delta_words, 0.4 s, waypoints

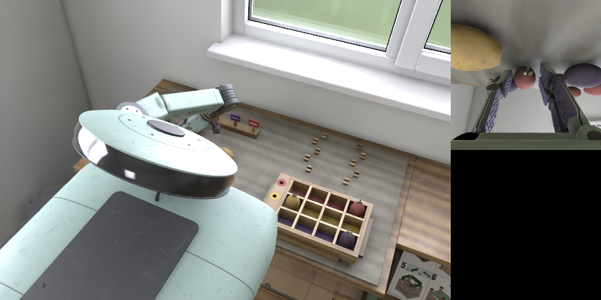R -160 974 1073, -68 72 16, -23 0 -97, 44. Base. Camera 1014, 0 70 71, 100 0 0

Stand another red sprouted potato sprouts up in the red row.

R right 0 close 19 B500500500
